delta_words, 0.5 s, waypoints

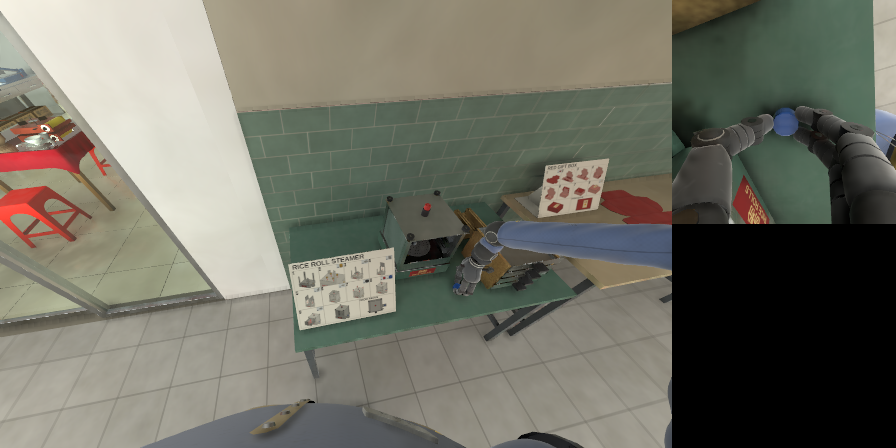R 566 948 525, -1 100 0, -18 0 -98, 26, tips 0 -25 176, 15 23 178, -15 24 178. Base. Camera 975, 0 71 70, 100 1 0

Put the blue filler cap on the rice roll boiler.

R up 13 close 16t500521491i500484494m500482494 B500500500
